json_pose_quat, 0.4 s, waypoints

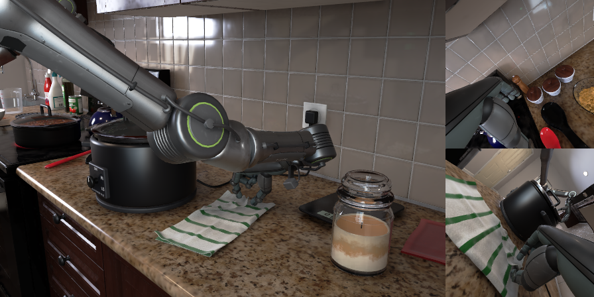R 709 -208 28, 20 41 -89, -41 86 30, 11, tips 18 35 148, 18 76 149, 8 52 88, -12 48 79, -26 47 71. L 688 496 307, 0 0 -100, -100 0 0, 114, tips 18 13 147, 25 -124 148, 5 -124 149, -15 -125 145, -33 -123 122. Camera 37 -846 403, 66 71 -26, 73 -68 0
{"right": {"position": [0.709, -0.208, 0.028], "rotation": [0.142, -0.190, 0.954, 0.185], "gripper": 0.011, "thumb": [0.018, 0.035, 0.148], "index": [0.018, 0.076, 0.149], "middle": [0.008, 0.052, 0.088], "ring": [-0.012, 0.048, 0.079], "little": [-0.026, 0.047, 0.071]}, "left": {"position": [0.688, 0.496, 0.307], "rotation": [0.001, 0.707, -0.707, 0.000], "gripper": 0.114, "thumb": [0.018, 0.013, 0.147], "index": [0.025, -0.124, 0.148], "middle": [0.005, -0.124, 0.149], "ring": [-0.015, -0.125, 0.145], "little": [-0.033, -0.123, 0.122]}}

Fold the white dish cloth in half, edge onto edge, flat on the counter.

{"right": {"position": [0.710, -0.207, 0.026], "gripper": 0.003, "thumb": [0.018, 0.041, 0.148], "index": [0.019, 0.070, 0.149], "middle": [0.007, 0.052, 0.088], "little": [-0.025, 0.047, 0.071]}}
